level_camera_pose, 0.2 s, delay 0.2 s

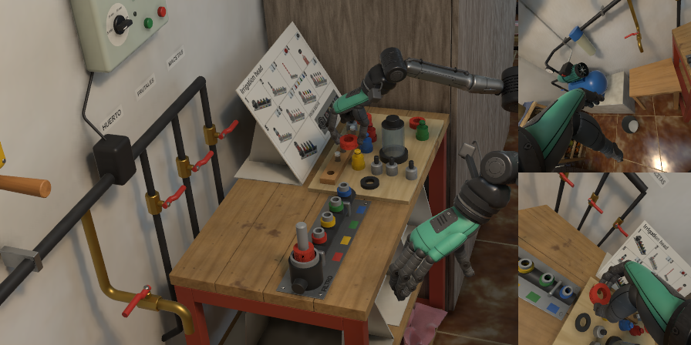R 98 1042 1736, -2 100 0, -94 -2 34, 35, tips 15 21 124, 24 71 126, 6 70 125, -10 43 56, -22 42 51. L 178 895 1040, 0 100 0, 99 0 15, 96, tips 15 12 123, 21 -106 124, 4 -106 125, -13 -107 122, -28 -104 102. Base. Camera 1970, -6 54 84, 99 11 0
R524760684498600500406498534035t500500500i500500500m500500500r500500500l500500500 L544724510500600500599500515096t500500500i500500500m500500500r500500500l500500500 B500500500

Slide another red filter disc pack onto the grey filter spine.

R514758658497600499401497512020t501514497i499493499m500493498
